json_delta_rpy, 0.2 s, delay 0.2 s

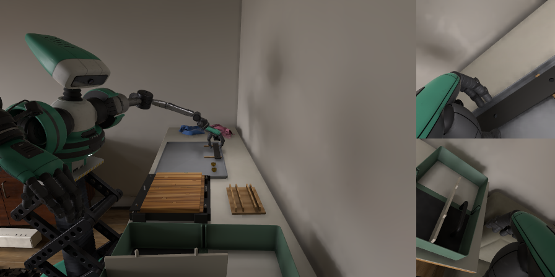R 400 -523 297, -1 0 -100, 100 -2 -1, 96, tips 15 -12 123, 21 106 124, 4 106 125, -13 107 122, -28 104 102. L 551 595 43, 6 1 -100, -98 -20 -6, 43, tips 15 -18 124, 24 -75 125, 6 -76 125, -10 -40 66, -21 -39 60. Base. Camera 767 -884 566, -17 94 -30, 98 18 0

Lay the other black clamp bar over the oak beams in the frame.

{"left": {"position": {"x": 0.0, "y": -0.2, "z": -4.6}}}
